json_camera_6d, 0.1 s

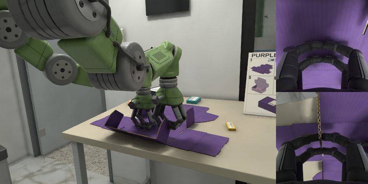R 111 126 774, 7 97 23, -79 -9 61, 0, tips 18 -9 131, 18 5 130, -18 5 129, -18 -5 130. L 32 151 920, 7 97 23, -78 -9 62, 0, tips 19 6 128, 18 -4 128, -18 -4 128, -18 6 129. Base. Camera 352, -6 -97 -22
{"right": {"position": [0.111, 0.126, 0.774], "rotation": [-0.614, 0.224, -0.757, -0.786, -0.095, 0.610], "gripper": 0.000, "thumb": [0.018, -0.009, 0.131], "index": [0.018, 0.005, 0.130], "middle": [-0.018, 0.005, 0.129], "ring": [-0.018, -0.005, 0.130]}, "left": {"position": [0.032, 0.151, 0.920], "rotation": [-0.621, 0.227, -0.751, -0.781, -0.092, 0.618], "gripper": 0.000, "thumb": [0.019, 0.006, 0.128], "index": [0.018, -0.004, 0.128], "middle": [-0.018, -0.004, 0.128], "ring": [-0.018, 0.006, 0.129]}, "base": [0.000, 0.000, 0.000]}

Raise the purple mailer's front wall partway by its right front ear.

{"right": {"position": [0.112, 0.126, 0.775], "rotation": [-0.616, 0.217, -0.757, -0.785, -0.094, 0.612], "gripper": 0.000, "thumb": [0.018, -0.010, 0.130], "index": [0.018, 0.006, 0.130], "middle": [-0.018, 0.006, 0.129], "ring": [-0.018, -0.006, 0.130]}, "left": {"position": [0.028, 0.168, 0.922], "rotation": [-0.625, 0.213, -0.751, -0.778, -0.097, 0.620], "gripper": 0.000, "thumb": [0.019, -0.009, 0.119], "index": [0.018, 0.021, 0.111], "middle": [-0.018, 0.020, 0.110], "ring": [-0.018, -0.019, 0.110]}, "base": [0.000, 0.000, 0.000]}
